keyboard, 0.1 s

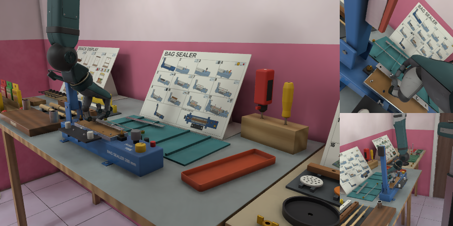R -226 267 881, -6 100 2, 69 3 72, 4, tips 18 32 107, 18 59 108, 6 44 63. Base. Camera 1138, 0 26 96, 100 1 0

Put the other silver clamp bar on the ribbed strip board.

> z7 thumb 0 -3 0 index 0 2 0
